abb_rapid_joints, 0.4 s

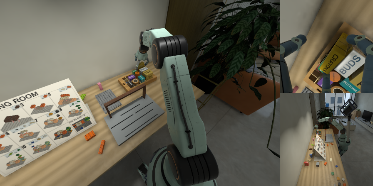R joints 26 39 63 11 51 149, 641 -281 1054, 36 -6 -93, -93 -2 -36, 91, tips 0 -53 147, 46 27 147, -46 27 147. Torso joints 281. Base. Head -36 49. Camera 35 163 1529, 53 -39 -75, -59 -80 0
MoveAbsJ [25.8,38.7,63.1,11.2,51.2,149.0], vmax, fine, tool0;
g_MoveTo 90.8;
Set_thumb [0.0,-53.2,146.7];
Set_index [46.2,26.9,146.8];
Set_middle [-46.4,26.6,146.5];
Set_torso [281.3];
Set_base [0.0,0.0,0.0];
Set_head [-36.5,48.7];

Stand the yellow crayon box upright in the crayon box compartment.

MoveAbsJ [22.4,35.6,67.2,0.8,46.4,152.9], vmax, fine, tool0;
g_MoveTo 79.6;
Set_thumb [0.0,-48.7,146.2];
Set_index [40.7,23.4,146.3];
Set_middle [-39.3,23.0,146.1];
Set_base [0.0,0.1,0.0];
Set_head [-36.4,48.7];
